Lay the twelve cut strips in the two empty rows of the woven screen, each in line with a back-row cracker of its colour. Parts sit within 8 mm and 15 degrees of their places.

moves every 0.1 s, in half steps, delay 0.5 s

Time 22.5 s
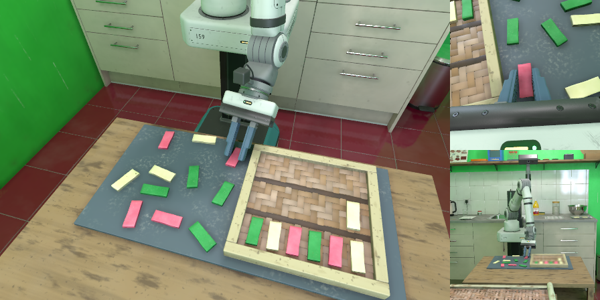C548 R502612345470570435410500543021e513483411

R564464450500492500500
R574476440500490500500
R578486437500492500500
R578494437500492500500
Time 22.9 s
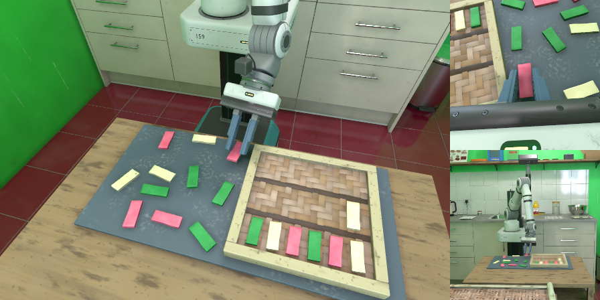C548 R505603342470570435409500542021e513478416

R578500437500490500500
R578504437498490500500
R576508439498492500500
R569510445500492500500
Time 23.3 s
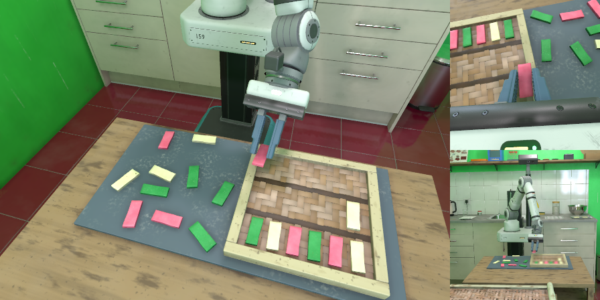C548 R521598330474570434407500536021e519479417

R558512453500494498500
R543512466500494498500
R529508478
R514504489
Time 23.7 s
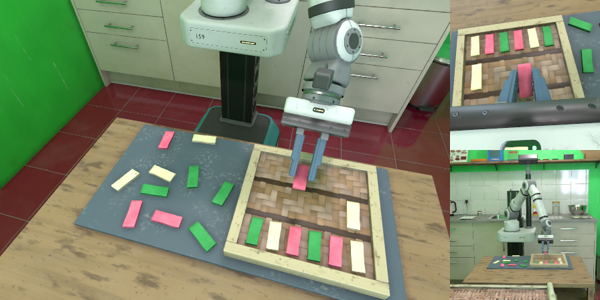C548 R536599318477570432405500531021e526487412

hold
R500500500
hold
hold
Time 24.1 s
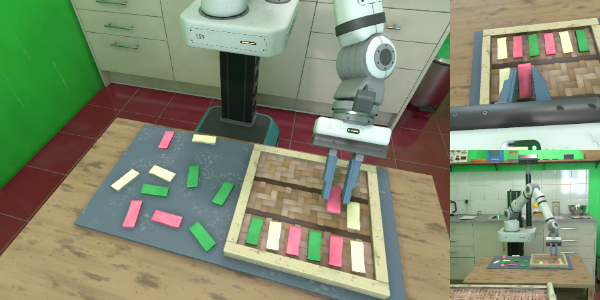C548 R545601311480570431404500527021e530493409

hold
R496512501
R494524499
R494530499
R498526498500498500500
R502520500
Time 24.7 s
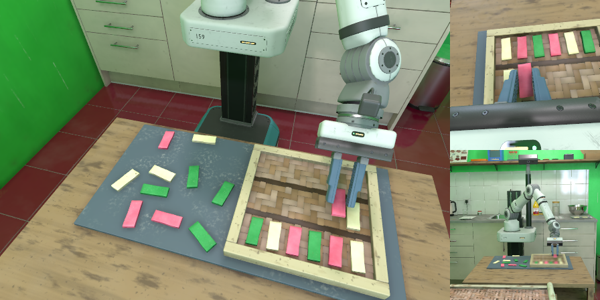C548 R546602310481570431404500527021e530494409

R506512497
hold
hold
hold
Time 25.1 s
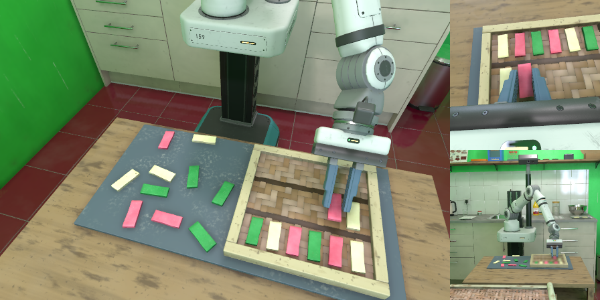C548 R545606310481570431404500527021e531497406

R500500502500500500510
R500500502500500500503
hold
hold
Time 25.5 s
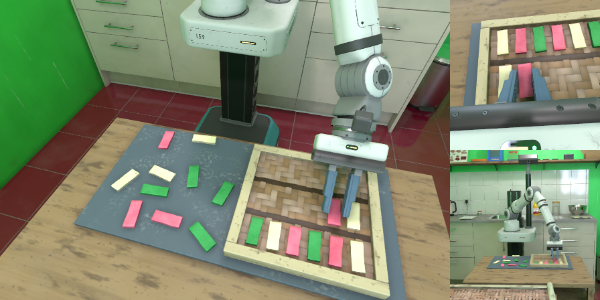C548 R546608310481570431404500527021e531499406

hold
hold
R500486500
R498472498
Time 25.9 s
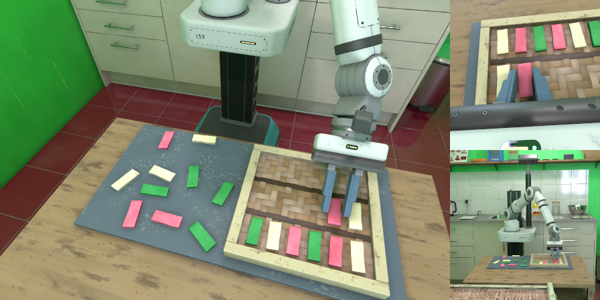C548 R546609310481570431404500527024e531498406

R481464497500492500500
R460468493500482500509
R441476490500474500500
R433484490500468500500
R437492491500470498500
R446498494500474498500
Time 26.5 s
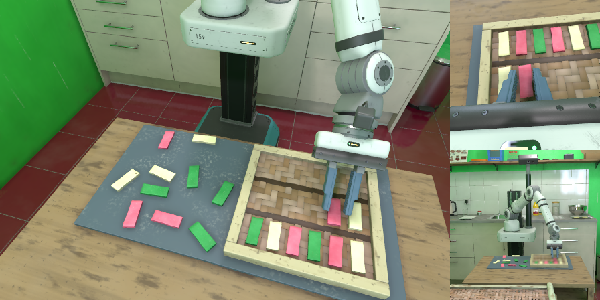C548 R545605310482570431403500526024e529495407

R454498494500478500500
R456498494500478500500
R456500494500478500500
R456502494500478500500
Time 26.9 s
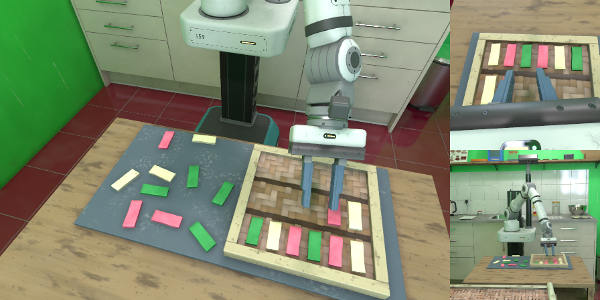C548 R531600307497570428400500504033e517489407

R458500495498480500500
R458500495498480500500
R452502495500476500500
R446504492500474500500
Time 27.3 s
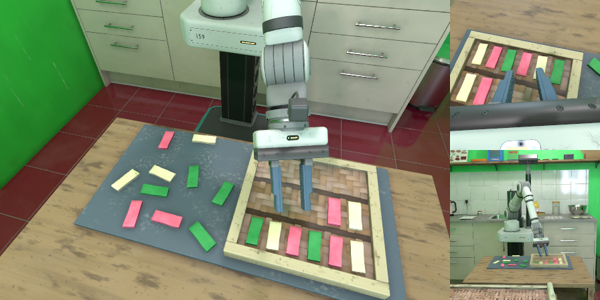C548 R523600306508570429401500490033e507488406

R439506491500472498500
R433508490500466498500
R425510489500462500500
R425512491500464500500
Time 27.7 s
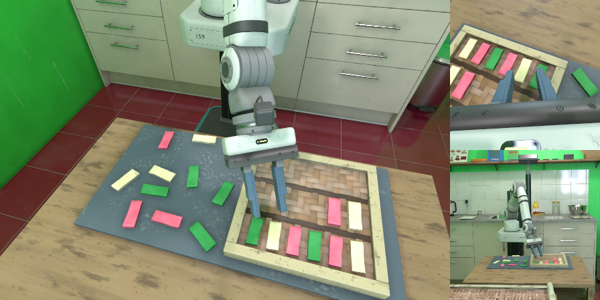C548 R512600305520569430404500473033e498489405

R436512494500470500500
R455510496500478500500
R471508497500486500500
R487504498500492500500
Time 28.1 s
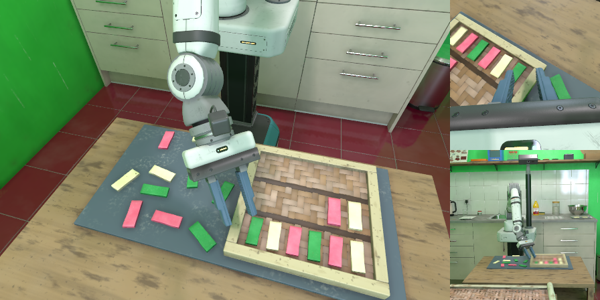C548 R500602303533569436411500454033e485494402

hold
R500500502
hold
R500502500
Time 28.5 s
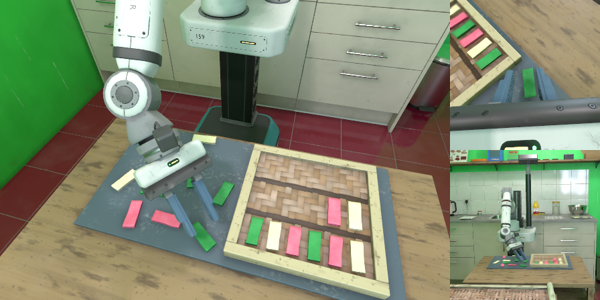C548 R487604301545569444422500437033e475501400

R506512497
R511524494
R511530494
R507528495
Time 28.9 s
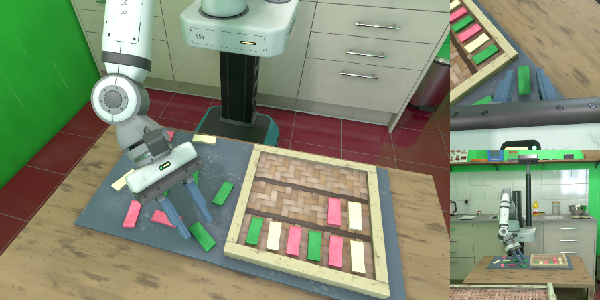C548 R486605301547569445424500436033e475501400

R504518499498498500500
R502510500
R500502500500500500500
hold
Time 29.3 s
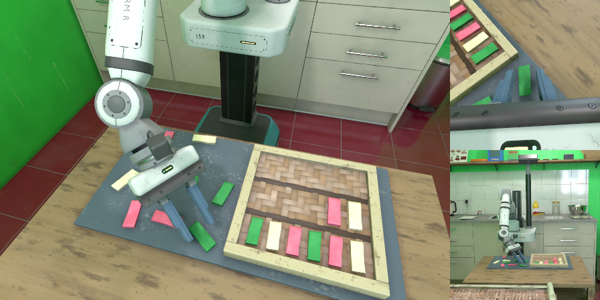C548 R488608300547569445423500436033e475505398

hold
R500500500500500500485
hold
hold
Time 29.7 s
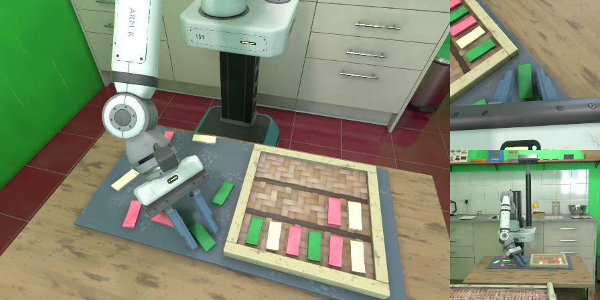C548 R488612300547569445424500435033e475507397

hold
hold
hold
R500500502500500500496
hold
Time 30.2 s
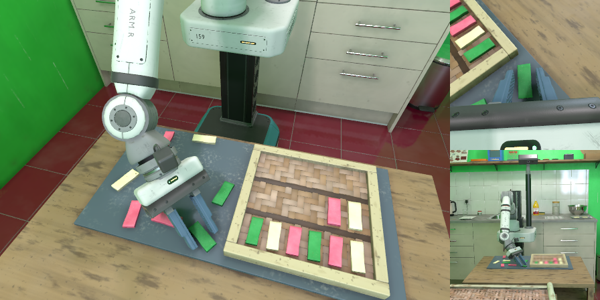C548 R488612300547569445424500435022e475507397

hold
R500498500
R502486500
R502470500
R511456502500506500500
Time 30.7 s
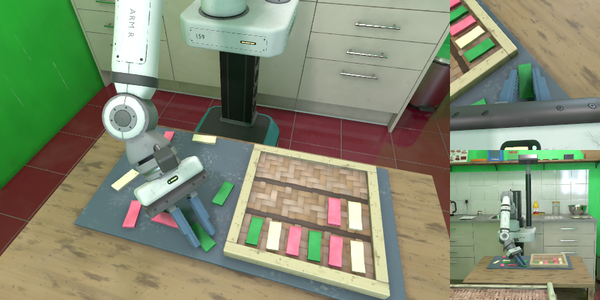C548 R488612300547569445424500435022e475507397

R523452506500514500500
R545456510500524500500
R555466514500532500500
R562478515500534500500
R560486515500534502500
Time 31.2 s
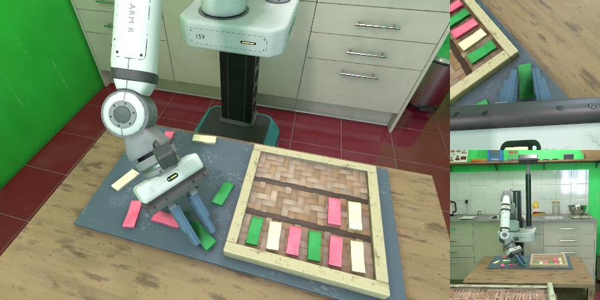C548 R489608300547569444424500436021e476503398

R555492514500532502500
R552496515500530500500
R547498514500528500500
R543500510500526500500
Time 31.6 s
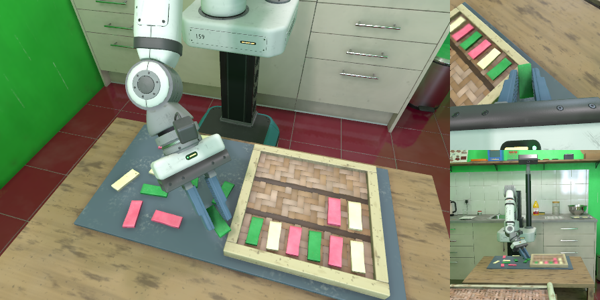C548 R498599302536569437413500451021e487492403

R541498511500524500500
R538500509500522500500
R538502509500522500500
R539504511500524500500
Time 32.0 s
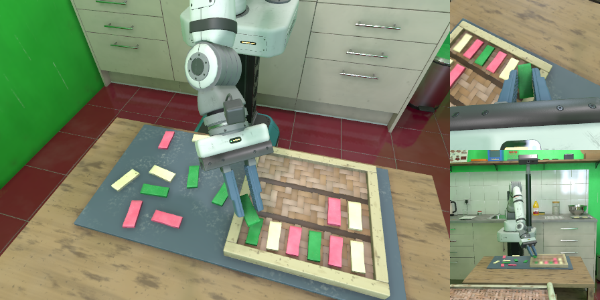C548 R511598306518569430403500475021e498487406

R541504511500526500500
R547504512500528500500
R549506513500530502500
R549508513500530502500
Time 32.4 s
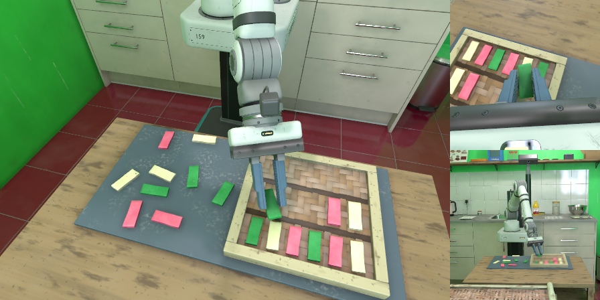C548 R519598307508569428401500489021e507486408

R545510512500526500500
R532510510500520500500
R522506508500514500500
hold
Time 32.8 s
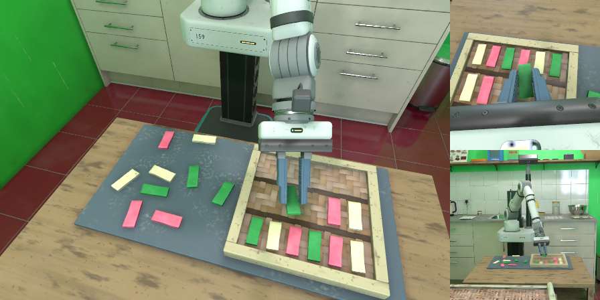C548 R528599310495569428400500508021e518488409

R504502501
hold
hold
R496510499
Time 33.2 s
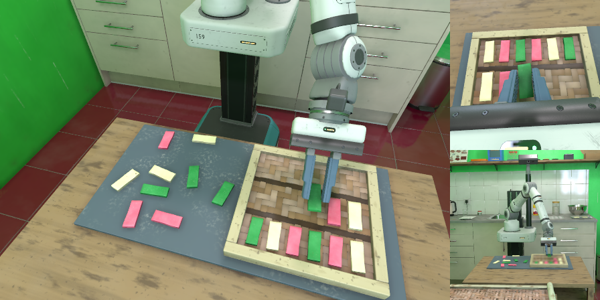C548 R537601313481569430403500526021e526491409

R493524497
R495532497
R500528498
R502520500
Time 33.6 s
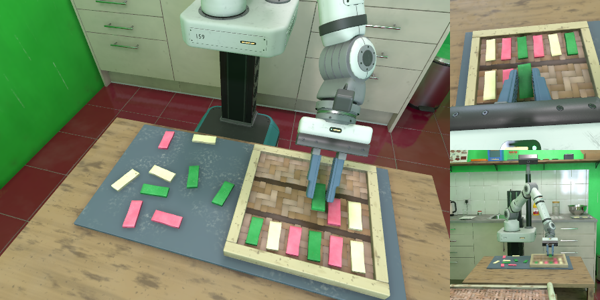C548 R538602313481569430404500526021e526491409

R506510499
hold
hold
R500500500
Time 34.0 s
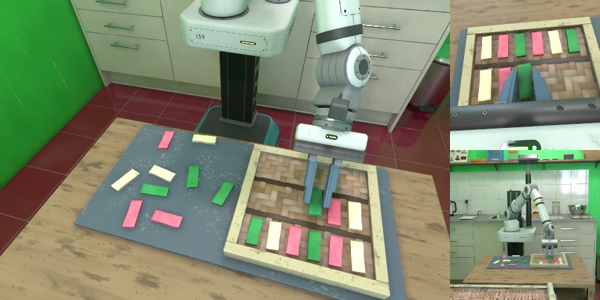C548 R537607312481569430404500526021e527495407

hold
R500500500500502500510
R500500500500502500503
hold
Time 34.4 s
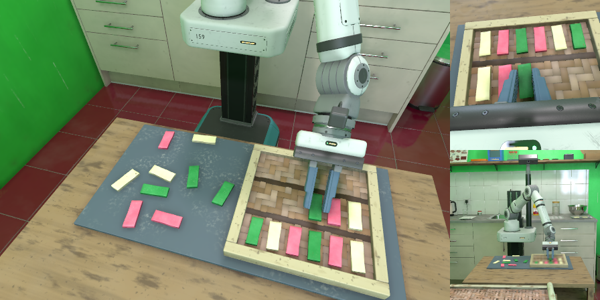C548 R538609312481569430404500526021e527496406

hold
hold
hold
hold
hold
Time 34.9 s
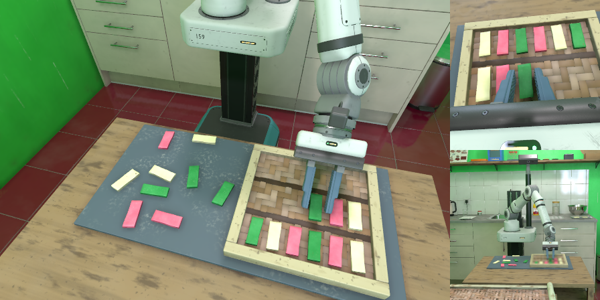C548 R538609312480569430404500527030e528496406

R500486502
R498472500500498500500
R486466499500490500500
R471468497500482500509
R459476497500472498500
R451484499500466498500
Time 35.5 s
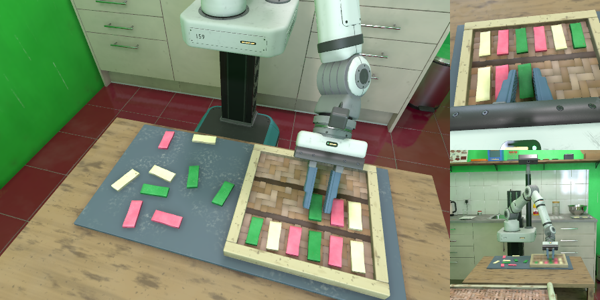C548 R538607312480569430404500527024e528496406

R451490499500468500500
R455494498500470500500
R461496497500470500500
R459498499500472500500
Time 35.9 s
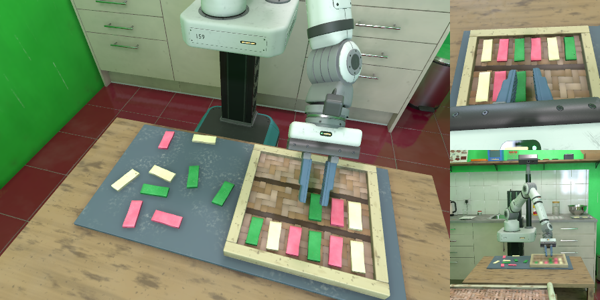C548 R531601311492569428401500512034e521489408

R461498499500472500500
R461498499500472500500
R459498497500470500500
R457498498500468498500
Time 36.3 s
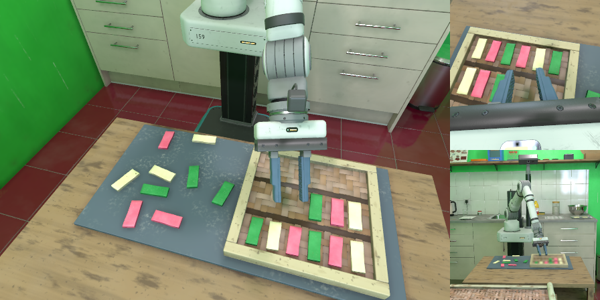C548 R522600311508569428401500490033e509486408

R453500498500466498500
R449502499500464500500
R447502500500462500500
R447502500500462500500
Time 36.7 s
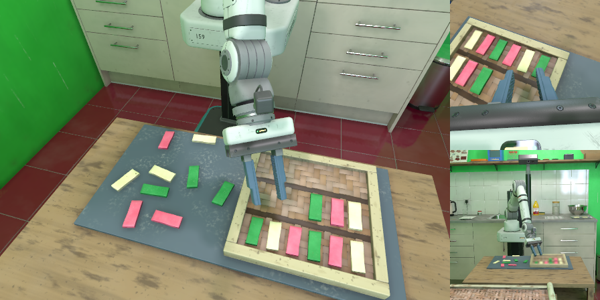C548 R514600310520569430404500472033e499486407

R447504500500462500500
R447504498500462500500
R445506500500462500500
R445506500500464500500
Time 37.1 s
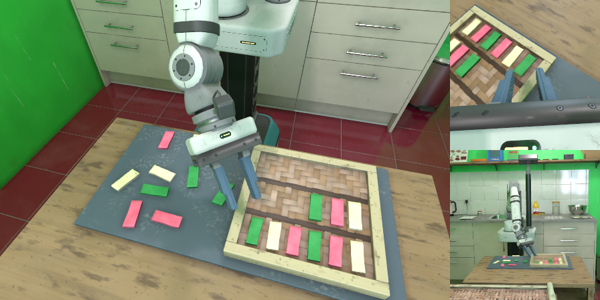C548 R503600310537568437414500449033e487489405

R447506500500464500500
R447506498500464500500
R445508498500462500500
R447510500500464498500
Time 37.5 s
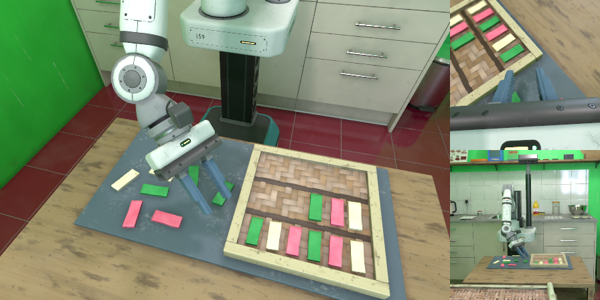C548 R492601309553569450432500427033e476496403

R451510499500468498500
R459508499500474500500
R471508499500480500500
R484506501500488500500
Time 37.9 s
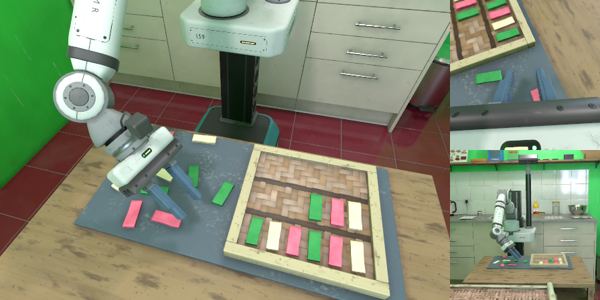C548 R480602309564569466454500411033e466507399

R492502499
R498498500
hold
hold
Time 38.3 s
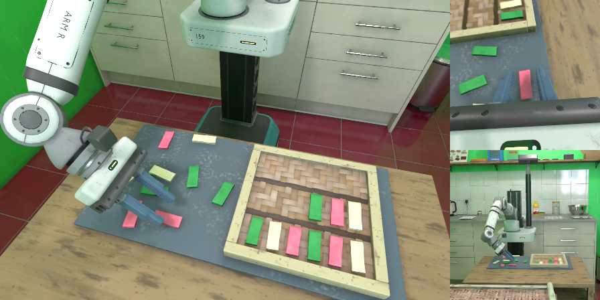C548 R471605309570569481474500404033e460520396

R508512501500502500500
R514524501500504500500
R516530501500506500500
R512528500
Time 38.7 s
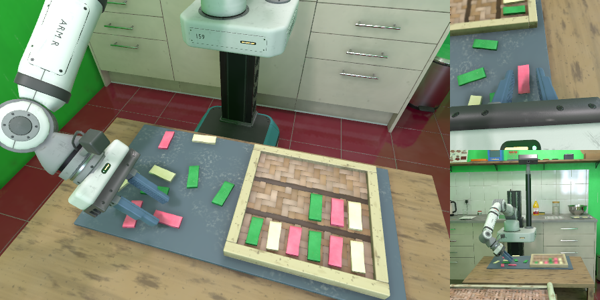C548 R470605309570569481474500403033e459521396

R506520501
R502512500
hold
hold
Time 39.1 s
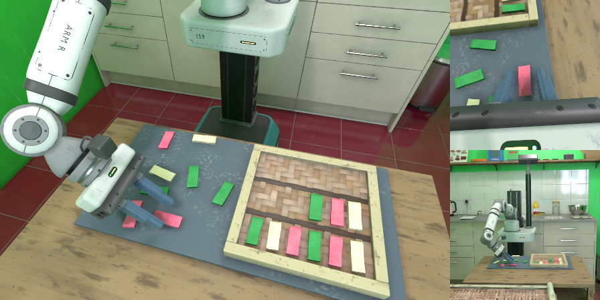C548 R472609309570569480472500404033e460522396

R498500500500500500485
hold
hold
hold
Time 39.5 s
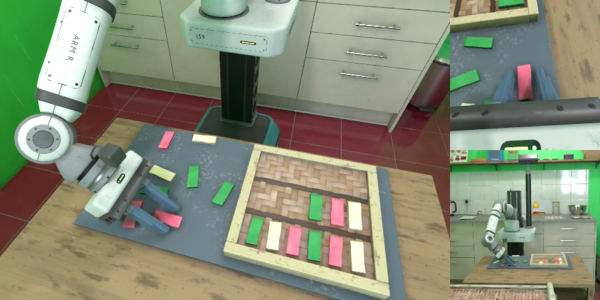C548 R473612309569569479471500404033e461523395

hold
hold
hold
hold
hold
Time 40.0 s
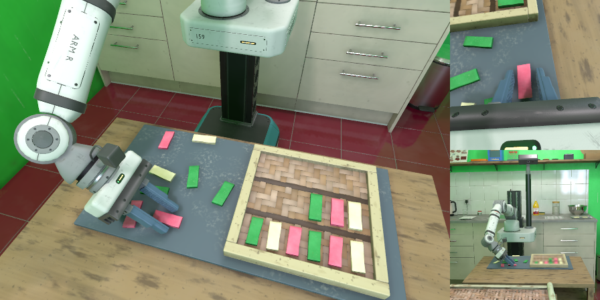C548 R473612309569569479471500404033e460523395

R502500502500500500496
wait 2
R500500500
R500496500
R500486500
